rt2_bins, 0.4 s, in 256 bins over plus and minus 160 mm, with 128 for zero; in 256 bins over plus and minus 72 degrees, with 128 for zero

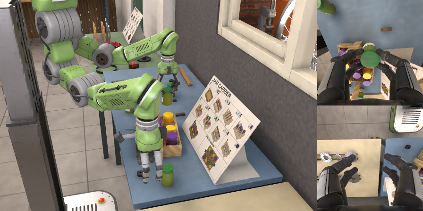R 296 -569 240, 0 0 -100, 0 100 0, 66, tips 18 -41 147, 18 41 147, -18 41 147, -18 -41 147. L 516 24 189, 0 0 -100, 99 -11 0, 27, tips 19 21 146, 18 -22 146, -18 -22 146, -18 21 146. Base. Camera 157 -1266 841, 21 85 -48, 97 -24 -1

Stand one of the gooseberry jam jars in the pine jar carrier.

0 128 128 128 128 128 128 122 128 128 128 128 128 128 128 128 128 128 128 128 116 61 128 128 128 123 231 128 128 128 128 128 128 128 128 128 128 128 128 128 128 128
